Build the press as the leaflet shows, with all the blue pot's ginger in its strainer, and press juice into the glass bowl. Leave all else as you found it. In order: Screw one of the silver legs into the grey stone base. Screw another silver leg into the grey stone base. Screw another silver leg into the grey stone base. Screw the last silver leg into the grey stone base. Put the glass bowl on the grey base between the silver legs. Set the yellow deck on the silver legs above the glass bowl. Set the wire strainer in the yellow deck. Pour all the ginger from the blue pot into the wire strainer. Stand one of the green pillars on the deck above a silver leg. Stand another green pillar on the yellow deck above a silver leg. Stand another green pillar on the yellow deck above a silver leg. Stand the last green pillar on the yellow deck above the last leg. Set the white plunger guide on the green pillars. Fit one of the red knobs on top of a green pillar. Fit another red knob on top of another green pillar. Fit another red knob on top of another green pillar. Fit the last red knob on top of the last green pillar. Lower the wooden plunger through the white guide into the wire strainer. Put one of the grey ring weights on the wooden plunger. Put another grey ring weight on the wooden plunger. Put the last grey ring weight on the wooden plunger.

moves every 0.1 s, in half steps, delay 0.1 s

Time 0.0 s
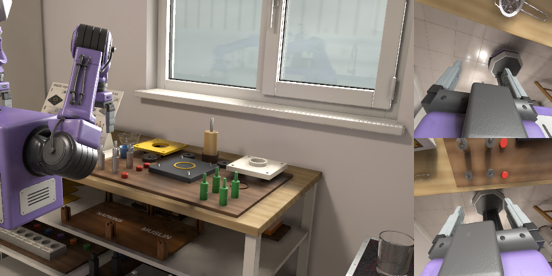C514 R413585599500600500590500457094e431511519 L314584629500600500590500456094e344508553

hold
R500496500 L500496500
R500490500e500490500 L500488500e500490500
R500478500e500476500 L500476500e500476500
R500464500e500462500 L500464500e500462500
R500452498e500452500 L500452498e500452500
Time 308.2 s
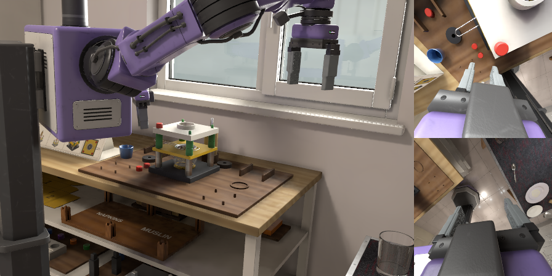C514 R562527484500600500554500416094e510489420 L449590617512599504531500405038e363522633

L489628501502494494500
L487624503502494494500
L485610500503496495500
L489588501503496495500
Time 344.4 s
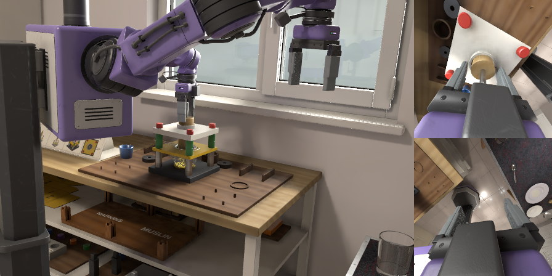C514 R562528484500600500554500416094e510489420 L487575620503600499465500406068e403523640

L421508564493512481500e376510500
L408534573491514479500e360514490
L408554575489514478500e361510479
L413572570491514479500
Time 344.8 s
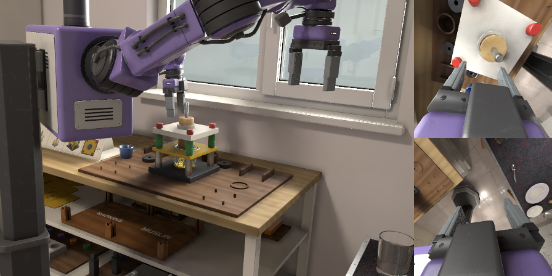C514 R562527484500600500554500416094e510489420 L475576630513599494459500409073e381524639

L426592559493512481500
L440610548493510486500
L447620542495510488500
L450622540495508488500
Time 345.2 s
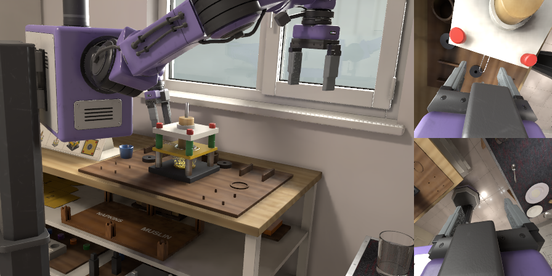C514 R562527483500600500554500416094e510489420 L463592640522597488453500412073e368524635

L450620539495508488500
L453610535494506490500
L461590529496506491500
L474564520
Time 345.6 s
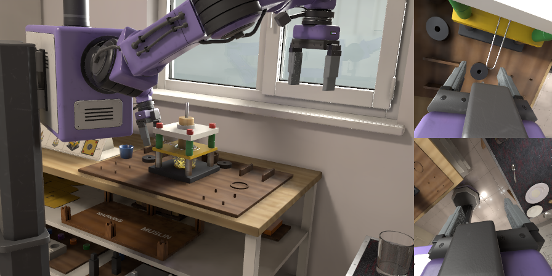C514 R562527484500600500554500416094e510489420 L455611646527595483449499414073e366526634

L485536510
hold
hold
L500500500
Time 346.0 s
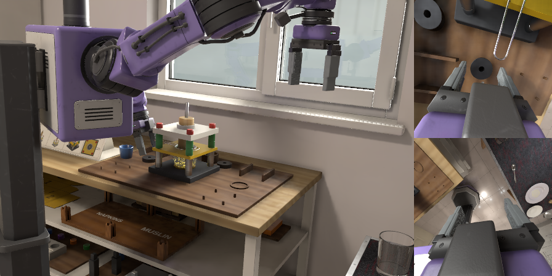C514 R562527484500600500554500416094e510489420 L453618648529594482448500415073e366526634

hold
hold
hold
hold
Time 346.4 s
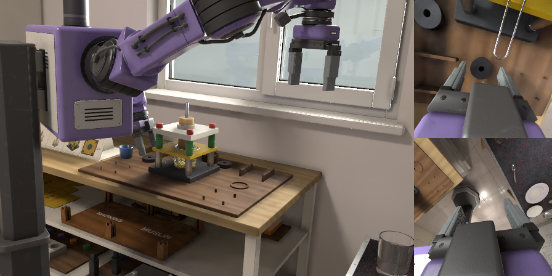C514 R562527484500600500554500416094e510489420 L452618648529594482448500415073e366526634

hold
hold
hold
L502512501
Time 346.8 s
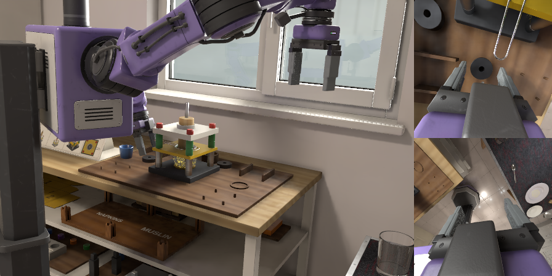C514 R562527484500600500554500416094e510489420 L453618648529594482448500415073e366526634

L501526502500502500500
L501536502
L499538502
L500526500
